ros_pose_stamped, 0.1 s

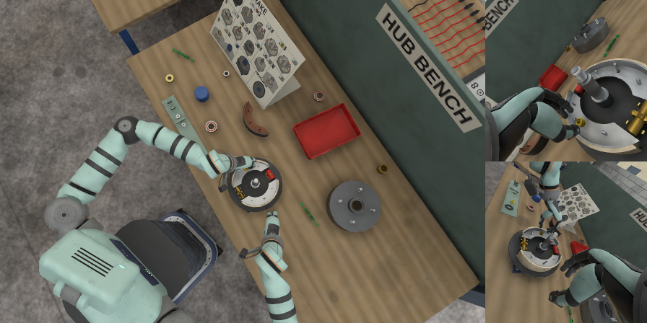R 481 -222 184, 0 0 -100, 86 50 0, 37, tips 13 14 105, 20 64 105, 5 63 105. L 576 -20 96, 2 -2 -100, -90 44 -2, 21, tips 13 -23 104, 21 -56 105, 5 -57 105. Base. Camera 429 -155 1235, 13 13 -98, 69 -72 0
right_pose: {position: {x: 0.4809, y: -0.2219, z: 0.1841}, orientation: {x: 0.498, y: 0.867, z: 0.001, w: 0.002}}
right_gripper: {position: 0.0373}
right_thumb: {thumb_x: 0.0131, thumb_y: 0.0138, thumb_z: 0.1047}
right_index: {index_x: 0.0203, index_y: 0.0644, index_z: 0.1053}
right_middle: {middle_x: 0.0053, middle_y: 0.0628, middle_z: 0.1051}
left_pose: {position: {x: 0.5763, y: -0.0201, z: 0.0963}, orientation: {x: -0.530, y: 0.848, z: -0.011, w: 0.003}}
left_gripper: {position: 0.0213}
left_thumb: {thumb_x: 0.0126, thumb_y: -0.0226, thumb_z: 0.1044}
left_index: {index_x: 0.0206, index_y: -0.0564, index_z: 0.1051}
left_middle: {middle_x: 0.0050, middle_y: -0.0566, middle_z: 0.1049}
base: {forward: 0.0000, left: 0.0000, turn_left: 0.000}

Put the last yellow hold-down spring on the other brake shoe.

right_pose: {position: {x: 0.4836, y: -0.1755, z: 0.1725}, orientation: {x: 0.493, y: 0.870, z: 0.001, w: 0.001}}
right_gripper: {position: 0.0294}
right_thumb: {thumb_x: 0.0131, thumb_y: 0.0182, thumb_z: 0.1047}
right_index: {index_x: 0.0203, index_y: 0.0595, index_z: 0.1053}
right_middle: {middle_x: 0.0053, middle_y: 0.0593, middle_z: 0.1051}
left_pose: {position: {x: 0.5673, y: 0.0057, z: 0.1212}, orientation: {x: -0.532, y: 0.846, z: -0.010, w: 0.002}}
left_gripper: {position: 0.0216}
left_thumb: {thumb_x: 0.0124, thumb_y: -0.0224, thumb_z: 0.1044}
left_index: {index_x: 0.0205, index_y: -0.0561, index_z: 0.1053}
left_middle: {middle_x: 0.0049, middle_y: -0.0559, middle_z: 0.1049}
base: {forward: -0.0001, left: -0.0002, turn_left: 0.000}
